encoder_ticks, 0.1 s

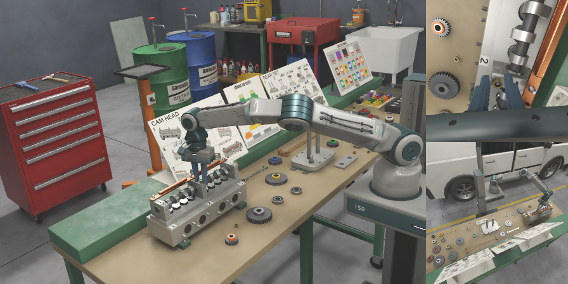R joints 30 61 -55 62 48 77 84, 442 -532 184, 0 0 -100, 31 -95 0, 20. Torso joints 569. Base. Camera 1350 480 906, -64 -66 -40, -69 72 -9
2391,2748,1426,2755,2589,2926,3006,20,569,0,0,2048

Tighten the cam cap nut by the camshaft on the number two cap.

2415,2725,1491,2752,2529,2904,2684,20,569,0,0,2048
